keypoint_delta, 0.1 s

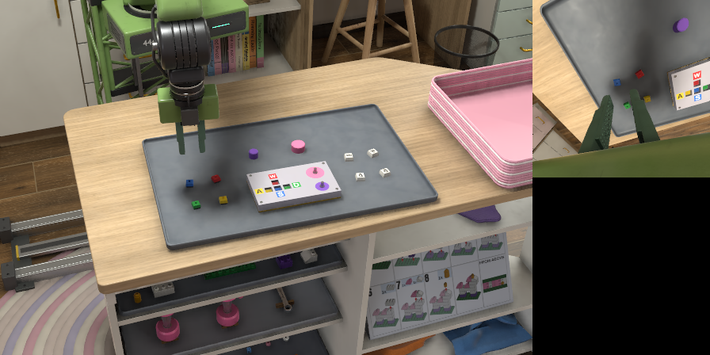R -149 912 1216, 0 100 0, 99 0 14, 28. Base. Camera 1004, 0 63 78, 100 0 0

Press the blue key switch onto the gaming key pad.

R492540497500500503500500497 B500500500
